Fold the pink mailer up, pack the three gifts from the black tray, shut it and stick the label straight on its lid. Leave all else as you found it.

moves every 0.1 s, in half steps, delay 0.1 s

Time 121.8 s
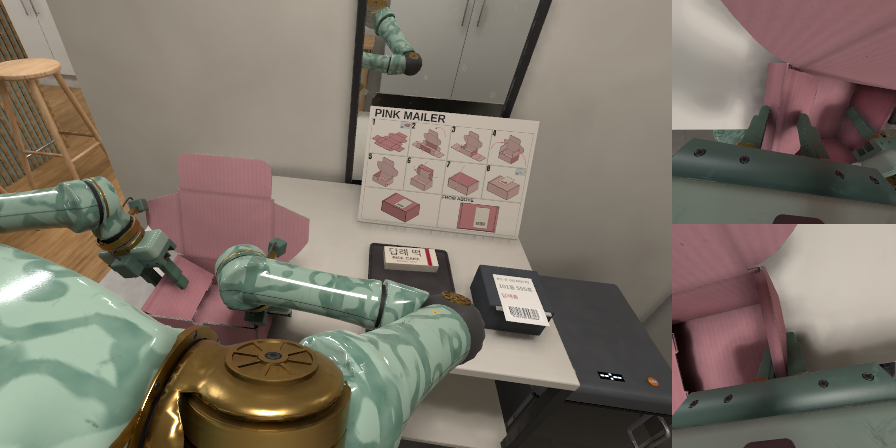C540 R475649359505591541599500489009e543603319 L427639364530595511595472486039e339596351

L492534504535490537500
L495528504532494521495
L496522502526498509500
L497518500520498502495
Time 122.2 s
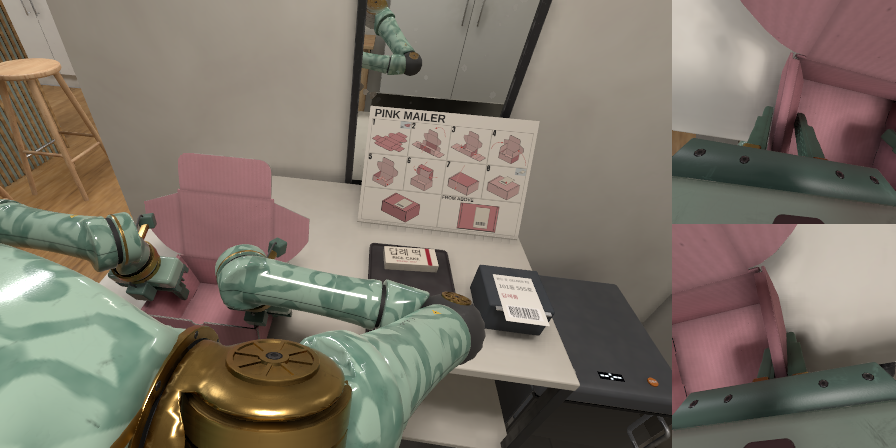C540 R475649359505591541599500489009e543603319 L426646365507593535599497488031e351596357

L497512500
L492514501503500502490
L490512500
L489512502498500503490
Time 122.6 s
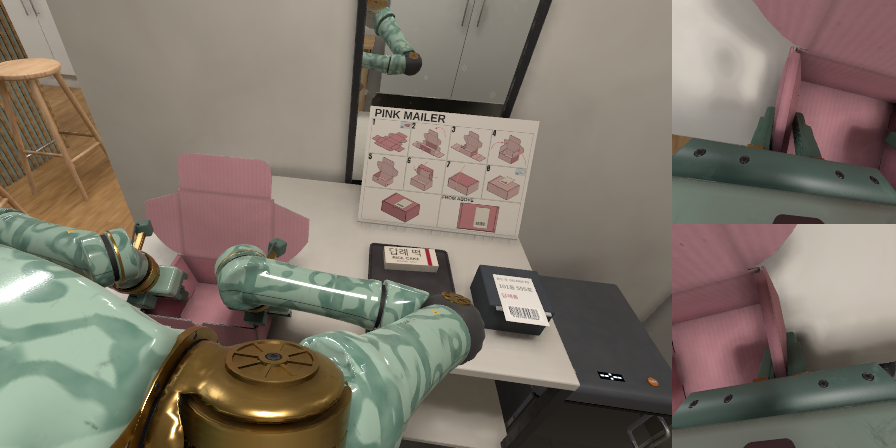C540 R475649358505591541599500489009e542603319 L426647365507590543599497488025e352598356

L487510501498500503490
L487508501498500506490
L489508502498500506490
L492506501499500504490
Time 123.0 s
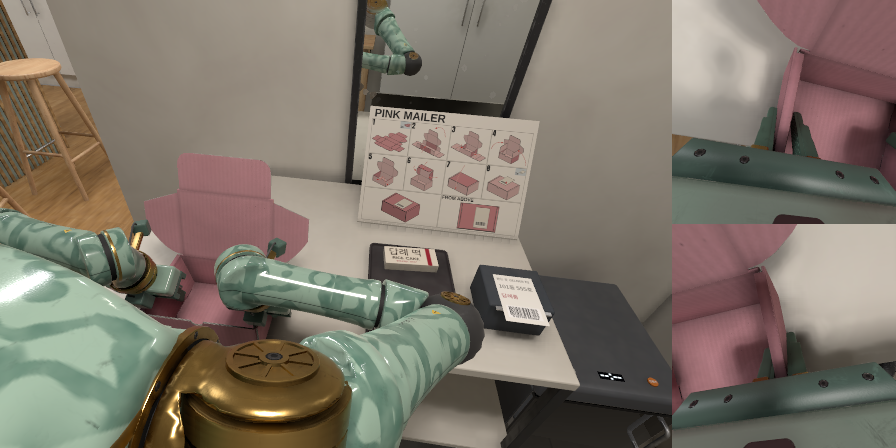C540 R475649358505591541599500489009e542603319 L425647365508590542599497489020e351598356

L492506501499500504490
L494506501499500504492
L497506500498500503493
L497506500499502502493
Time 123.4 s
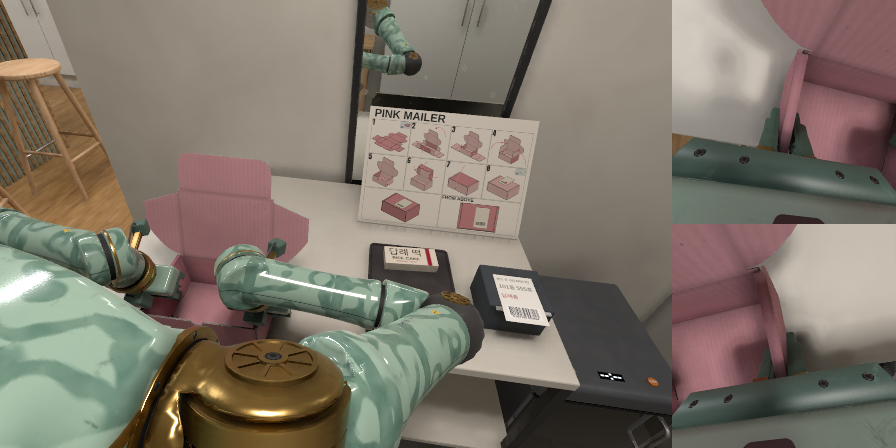C540 R475649358505591541599500489009e542603319 L424647365506590543599498489010e350597356

L500506500499502502495
L500506500498500499495
hold
L500506500498502499508
hold
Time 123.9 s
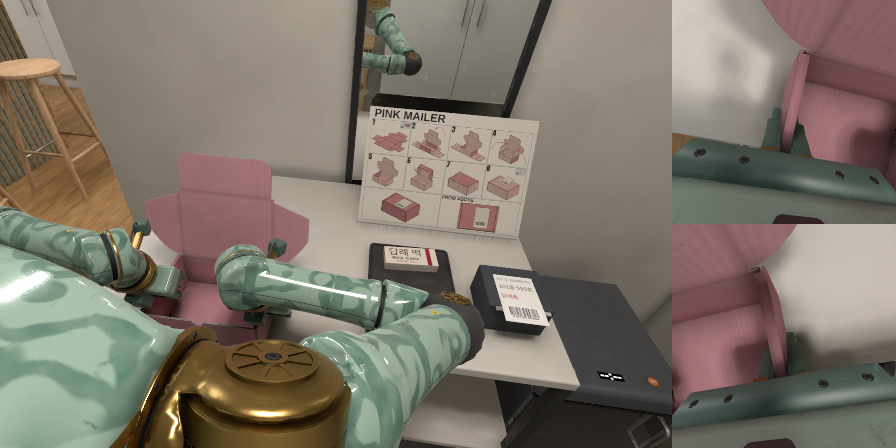C540 R475649358505591541599500488009e542603319 L424647365504590543599500489009e351597356

L500508500
L498508499
L498510499497500500500
L498512499
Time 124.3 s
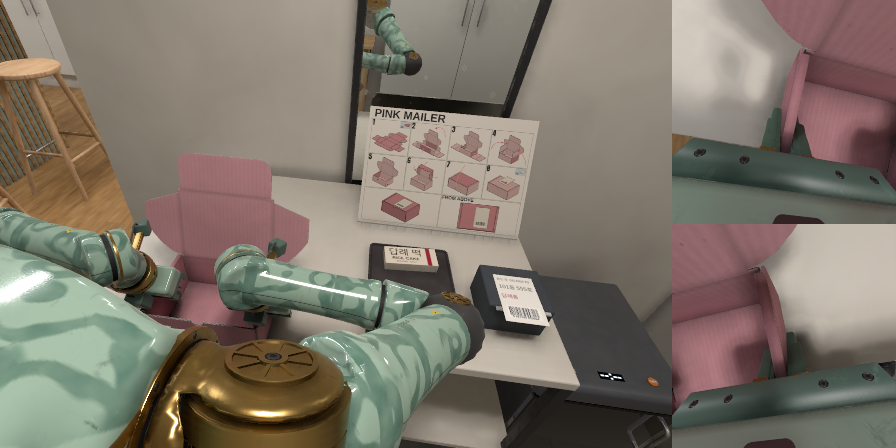C540 R475649358505591541599500488009e542603319 L424647365505590543599500489009e351597356

L500514500498502499508
L499516502
L497516500
L498514499
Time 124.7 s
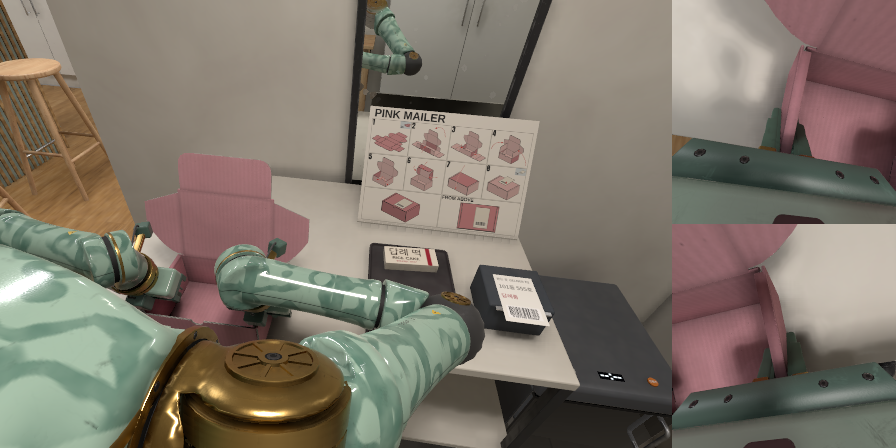C540 R475649358505591541599500488009e542603319 L424648365505590542599500488010e351598356

L498514499
R502502501
hold
hold
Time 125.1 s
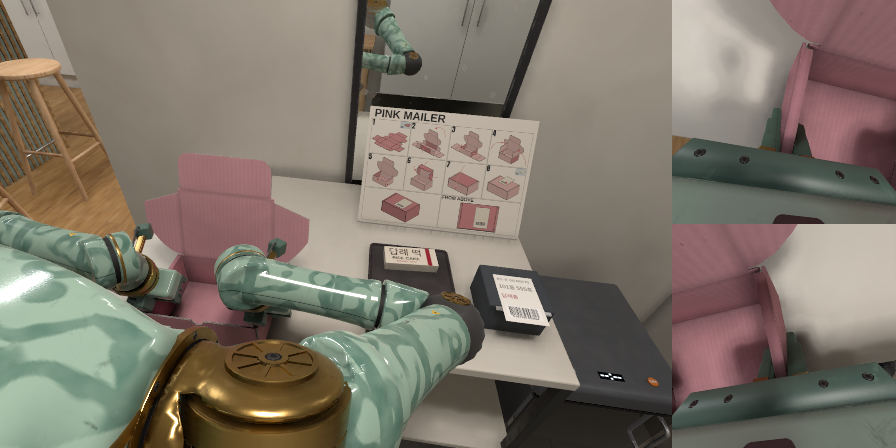C540 R475649358505591541599500488009e542603319 L424649365504591542599500489010e351598355

R502500501 L497504500
R500498503 L499500502
R499498509 L497500508
R497498518 L494500518
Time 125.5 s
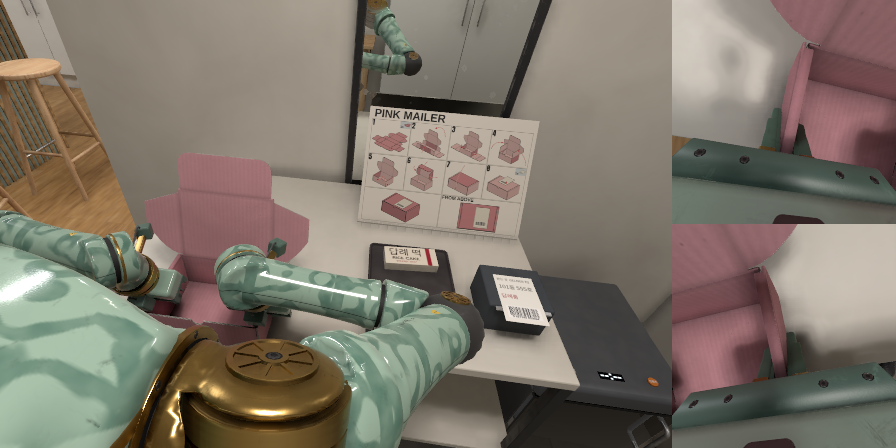C540 R475649359505591542599500489009e542603319 L424649365504591542599501489009e351598356

R492498531 L490500530
R488500543 L487500542500500500500
R488500551 L485500551
R487498555 L484500555
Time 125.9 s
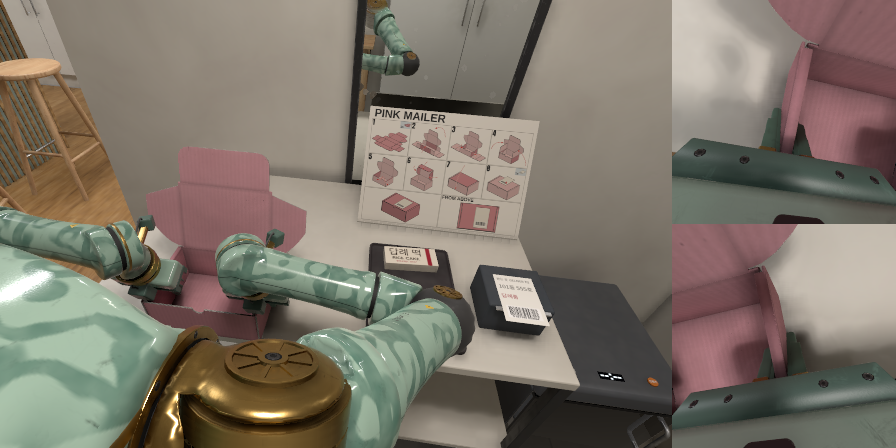C540 R473649366505591541599500489009e540603322 L422649372504591541599501488010e349597355

R487498552 L486500554
R488498548 L486500549
R490498537 L489500539
R494498525503500500517 L491500526503500500516
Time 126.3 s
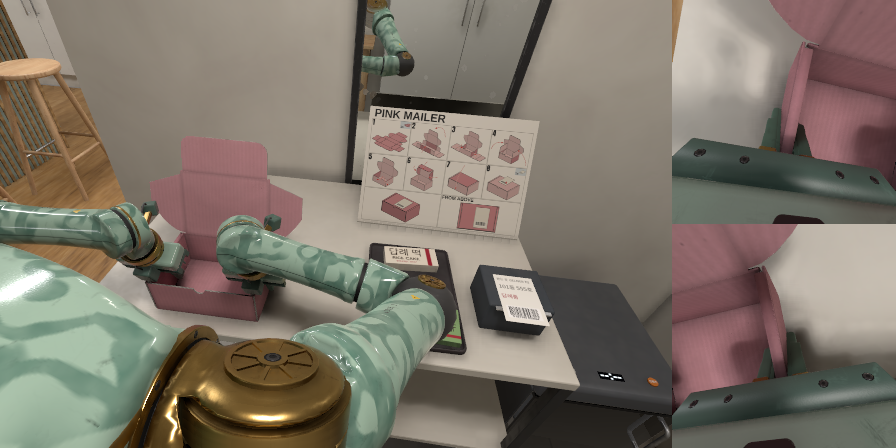C540 R470649376505591541599500489009e535603326 L419649383504591541599500488010e345596355

R496498512 L496500512
hold
hold
hold
L500502500
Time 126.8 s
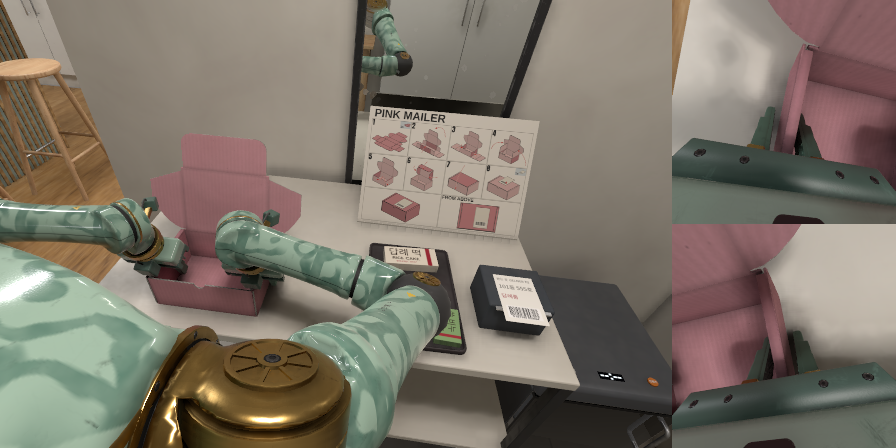C540 R469649379505591542599500489026e533602328 L418649385504591542599501488026e345596354

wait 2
R500460493 L497464493
R502418487 L495424486
R502400484 L493402485
R509408484497500500500 L492404487500502500514
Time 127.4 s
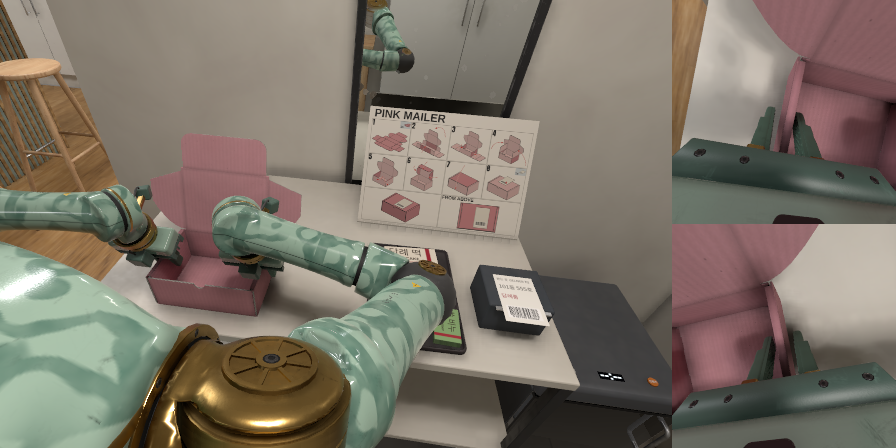C540 R470638377505590542599500489026e535598329 L418639384505590542599500488026e344592356

R535430489490500500500 L484422495497508498500
R567454492482500501500 L473438503492514494500
R596472490470502503500 L456452510488526489500
R613480491465498504540 L443458513486538482500
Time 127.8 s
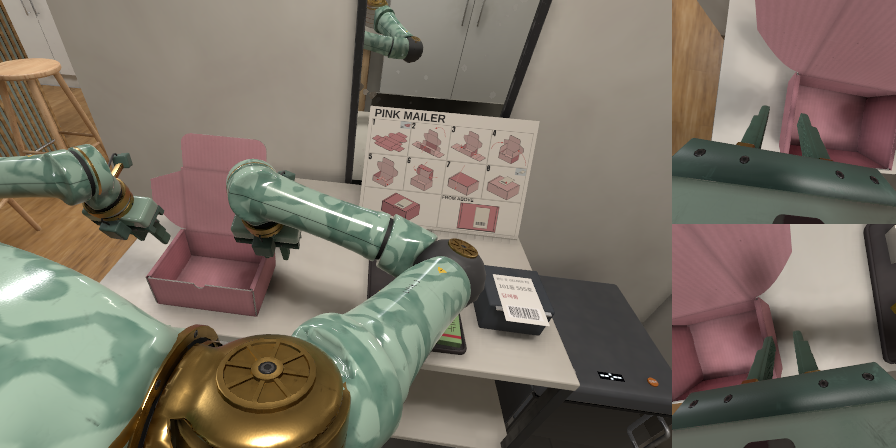C540 R480625375504594534599500489026e541587329 L413623384511592539598496481040e338582356

R613488498473478500540 L433464518482550477500
R606496508485454497530 L429466520480556476500
R606502520490434493500 L432468522479558475500
R611504531491422491500e520516465 L441468524478558472500
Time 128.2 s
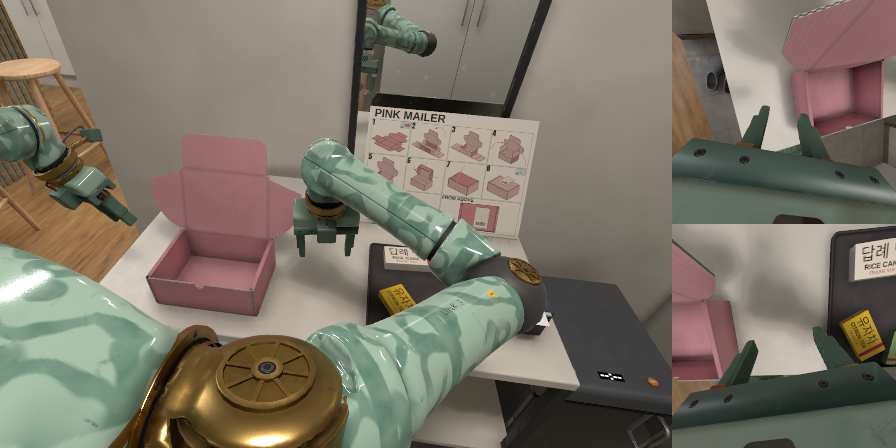C540 R503624376500598518599498512076e553583317 L399615387537591517582476449040e319581343

R613504542491412491500e506518485 L456468523480556473500
R611506548491408491500 L473468520484552474500
R606504552493406490500 L492464521501538468500
R598504552493408490500 L506460522518520461500
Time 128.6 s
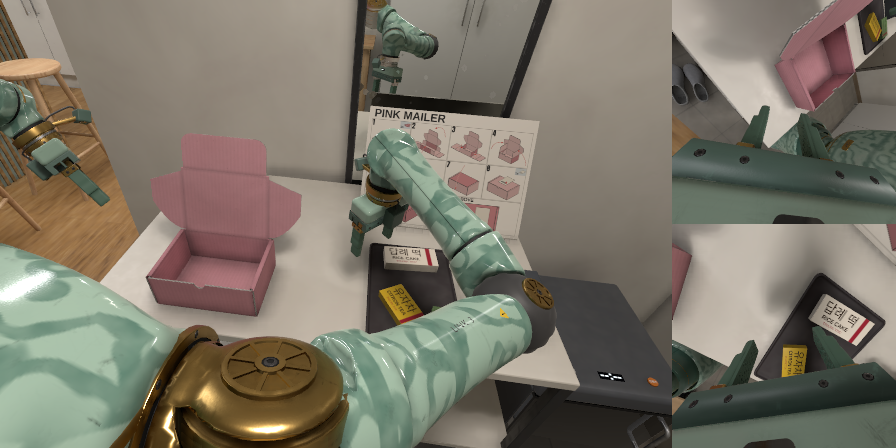C540 R527625385496599509572497569076e556586313 L391608392557581488550454426040e318581342

R588502549493416490500 L514460528527512456500
R579502545493424490500 L523458534528510454500
R563504539494438491500 L526460539527510453500
R549502528497452493500 L529460538526510454500
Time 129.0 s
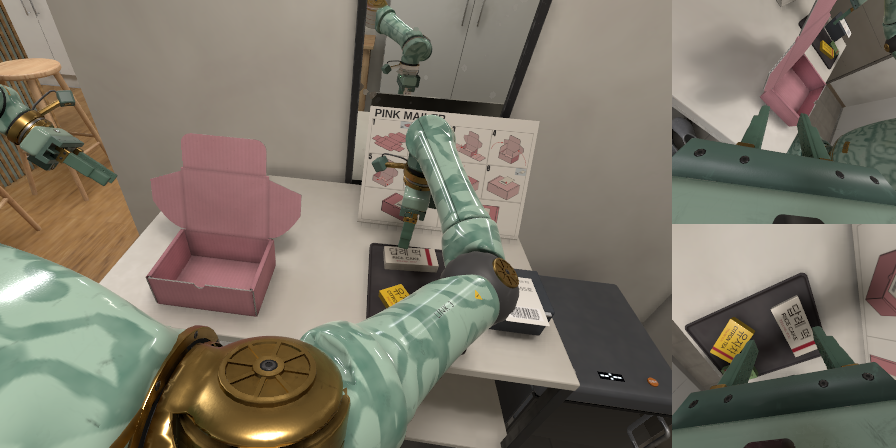C540 R545626395497600501520500598076e549586322 L394599399579560495527457414040e318586340

R527498517501474496500 L529462536525510459500
L527466534521508464500
R500498503502498497500 L522472528517506470500
R498498499 L518478520514504478500
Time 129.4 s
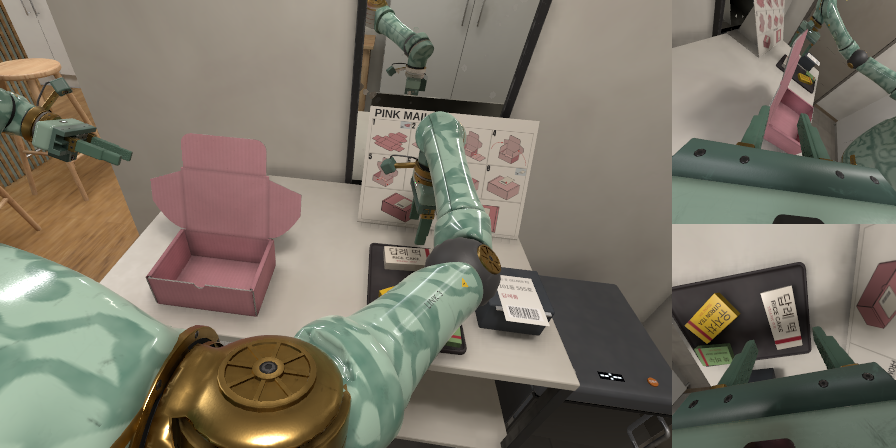C540 R550626398499600500504501600076e544585327 L400592407593536497510467406040e324593343

L510488510509502487500
hold
hold
hold
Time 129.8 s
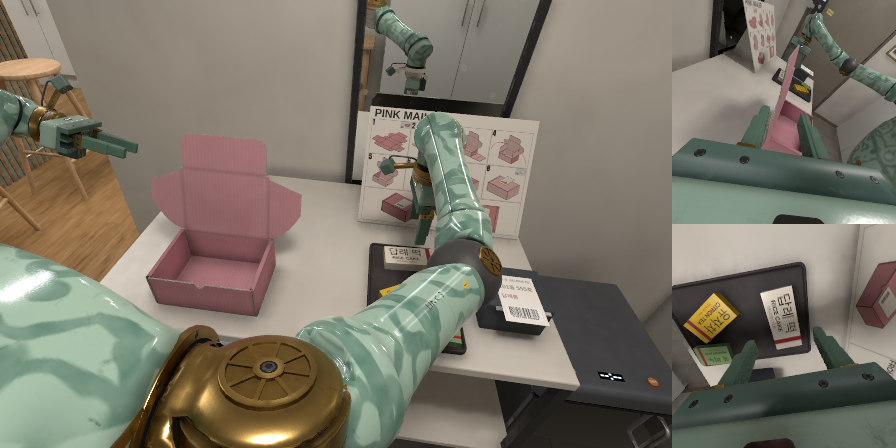C540 R550626398500600500503500600076e545585327 L401590409596528498506472404040e327595345

hold
hold
R500496497
L500498497
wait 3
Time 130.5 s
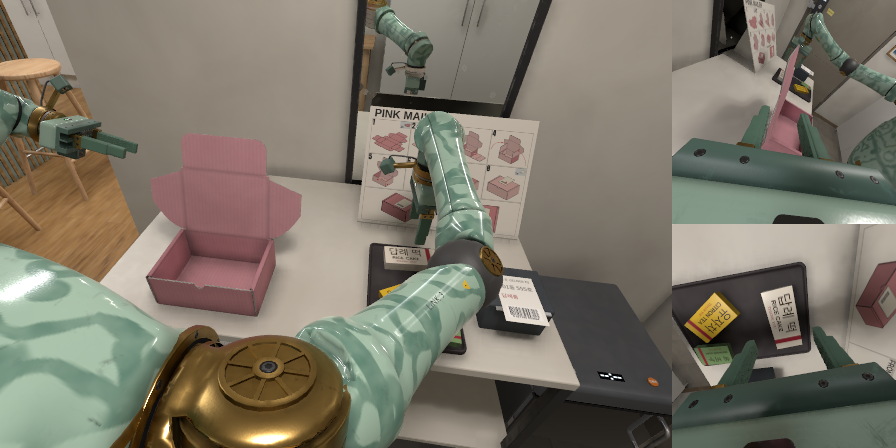C540 R550626398500600500503500600076e545585327 L401590409596529498506472404040e327595345

R501524498500502500497
R502548497
R504562495
R502560497
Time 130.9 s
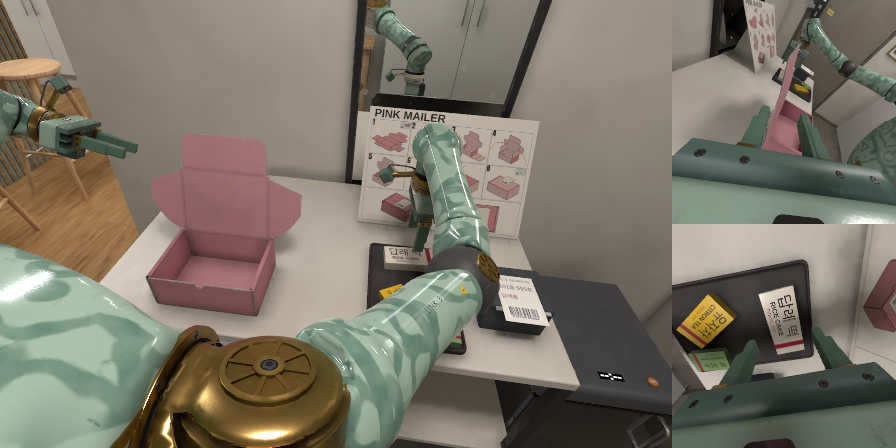C540 R550633397500600500504500600073e545588326 L401590409596529498506472404040e327595345

R501554496
R500542497
R501532498
R500524500
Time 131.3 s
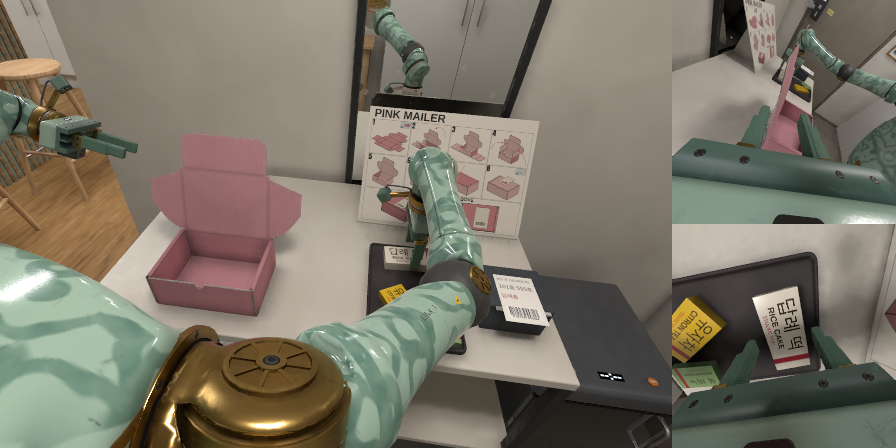C540 R550644397500600500504500600073e543593325 L401590409596529498506472404040e327595345

R500520500
R498516499
R498512499
R500506500
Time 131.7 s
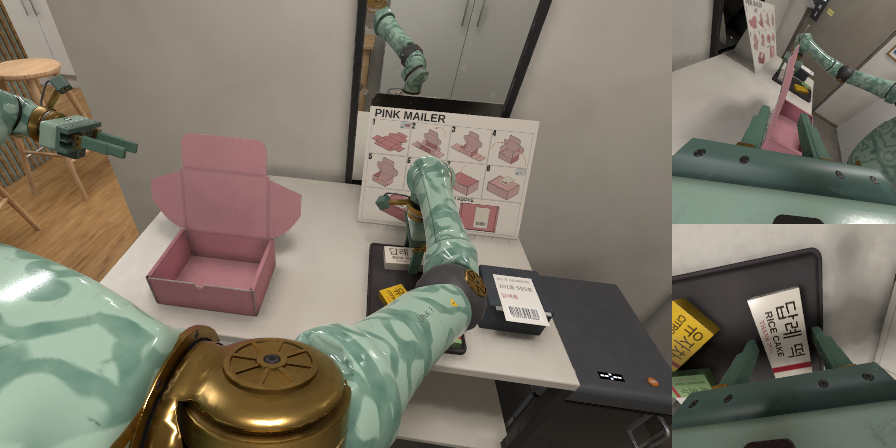C540 R550648397500600500504500600073e542595325 L401590409596529498506472404040e327595345

R501502498
hold
hold
R500498500500500500478
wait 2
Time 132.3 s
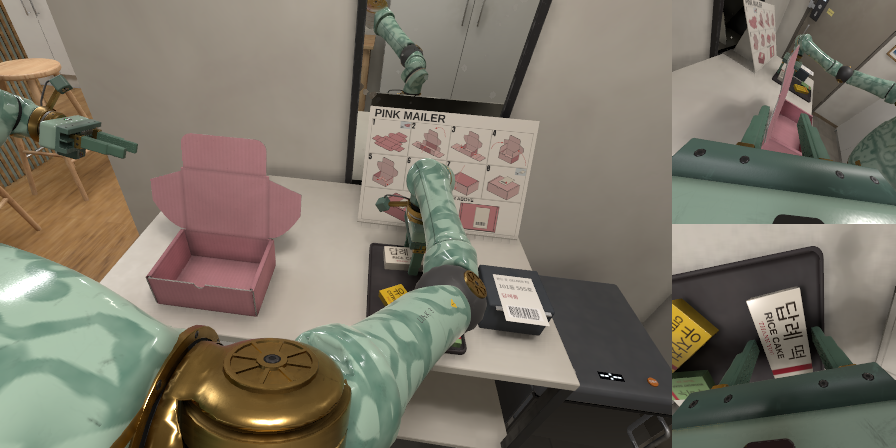C540 R551649397500600500504500600073e542595325 L401590409596529498506472404040e327595345

hold
hold
hold
hold
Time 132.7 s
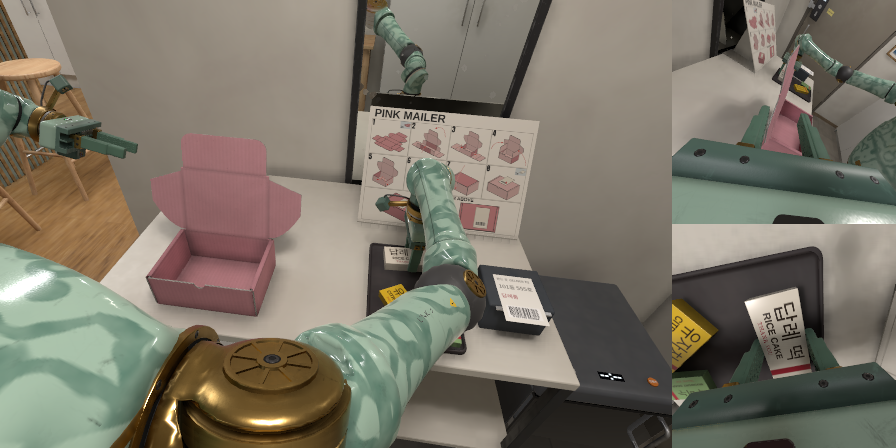C540 R551649397500600500504500600056e542595325 L401590409596529498506472404040e327595345

R500498497500502500495
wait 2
R500498500
hold
R498496499
R494478498
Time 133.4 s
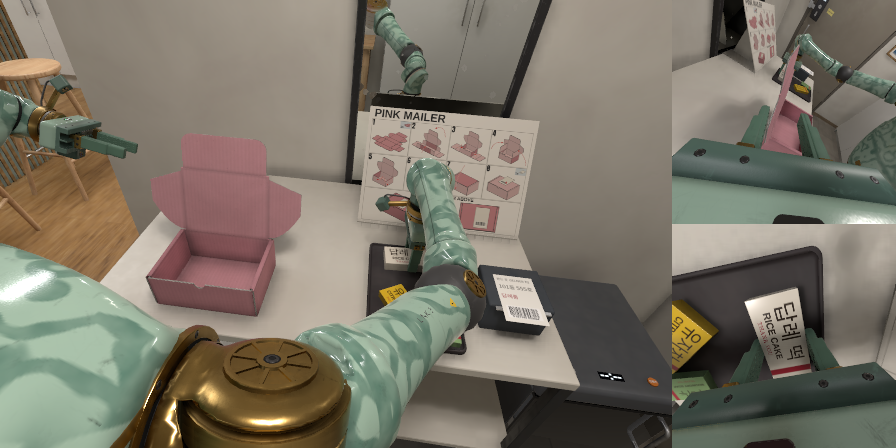C540 R551649397500600500505500600056e542595325 L401590409596529498506472404040e327595345

R488458496
R484446495
R477448494
R468454487500510500500
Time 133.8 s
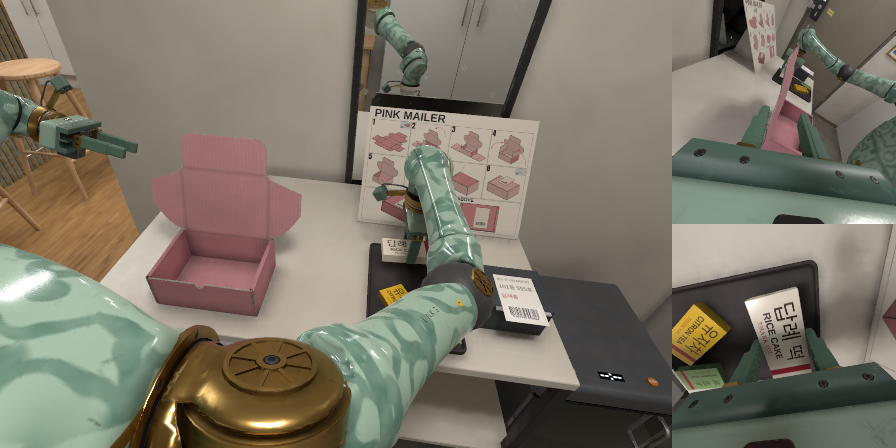C540 R548640396500600500505500600056e544593324 L401590409596529498506472404040e327595345

R458460477500522500500
R444462464499540502500
R432464453499556502500
R418466446499570502500
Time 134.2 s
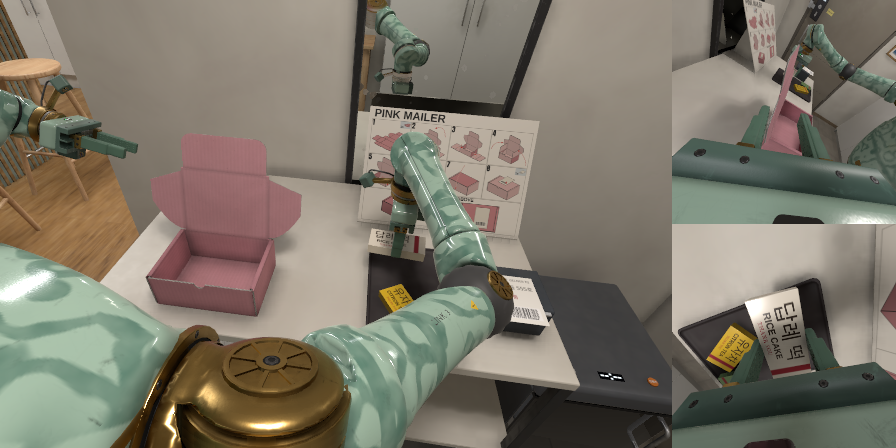C540 R538632391501600501526499596056e548591321 L401590409596529498506472404040e327595345

R411470443498578503500
R402474444498582503500
R402478448498580503500
R401484460498572503500
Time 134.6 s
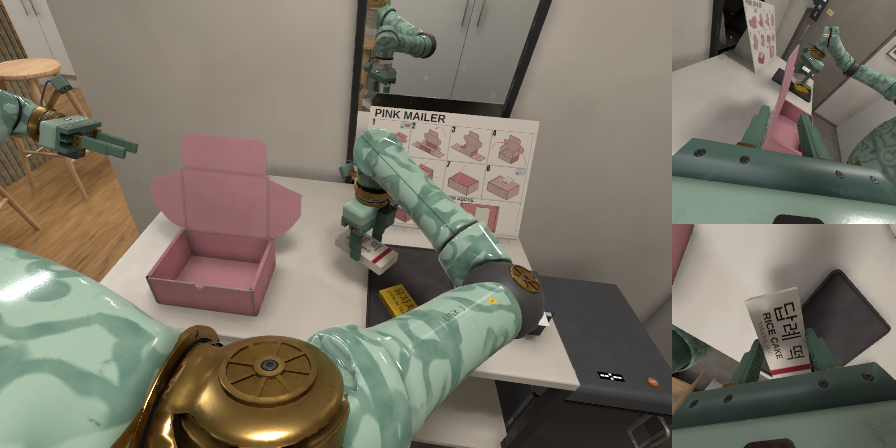C540 R519626379501600501574499567056e553585317 L401590409596528498506472404040e327595345

R400490474498564503500
R392496489499554502500e462488549
R384498497499548502500e447492560
R372502503499542502500e432492567
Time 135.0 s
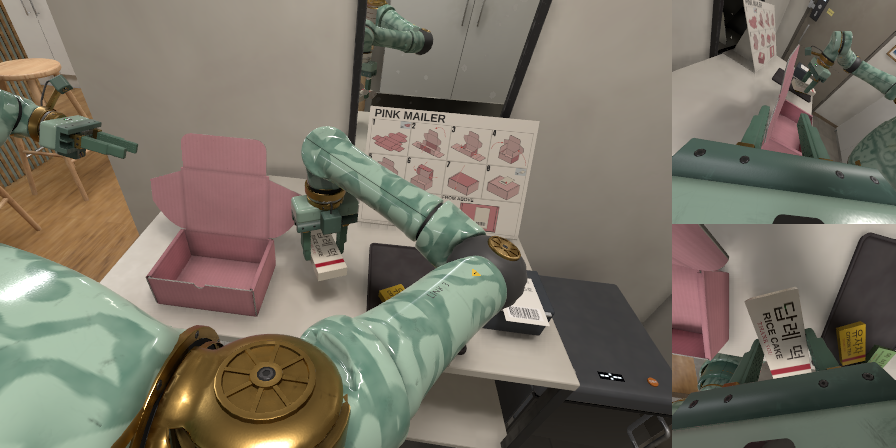C540 R497625375501600500596499529056e549580324 L402590409596529498506472404040e327595345

R362504506500540500500e417490571
R364506507500536500500e410492566
R374506507502532501500e410494556
R395504505502526501500
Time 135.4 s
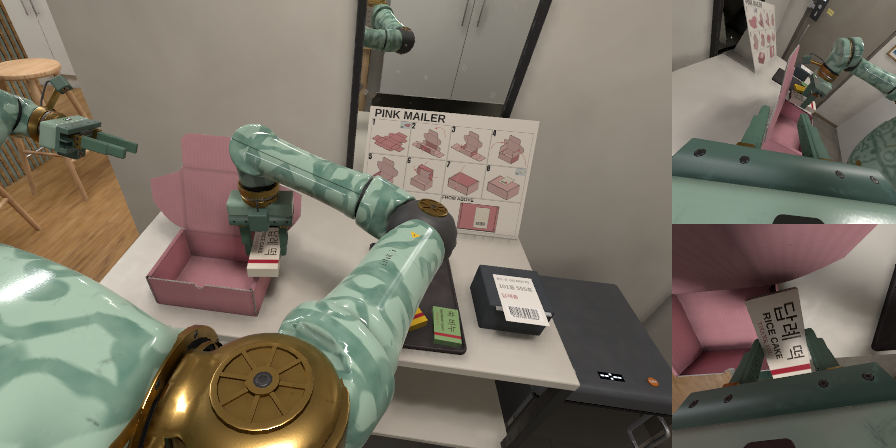C540 R468626376501600499600499500056e532578338 L401590409596529498506472404040e327595345

R420502504502520501500
R456500503
R484498501502504501500
hold
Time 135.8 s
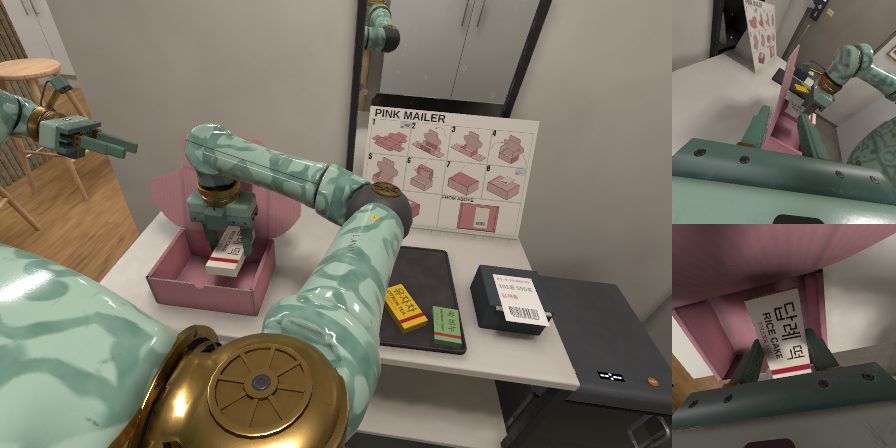C540 R454627377501600500599499488056e519577345 L401590409596529498506472404040e327595345

hold
hold
hold
R500524500
R500550500
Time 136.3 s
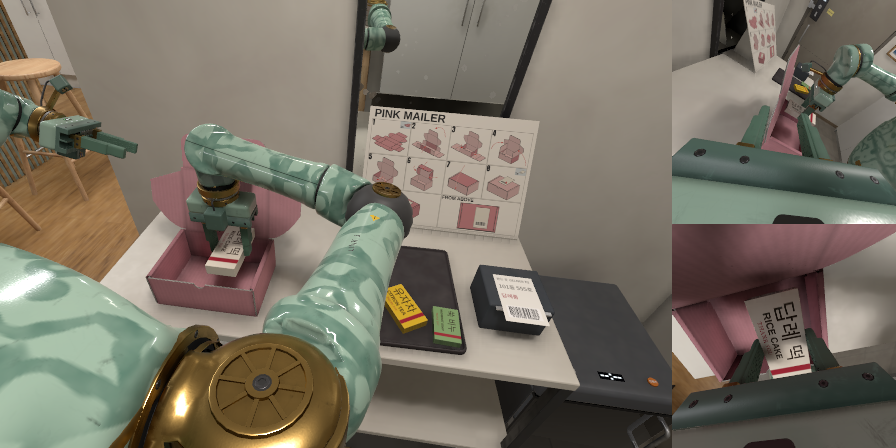C540 R454627377500600500599500488056e519577345 L401590409596529498506472404040e327595345

R500566500
R500568500e497556488
R500564500
R500552500
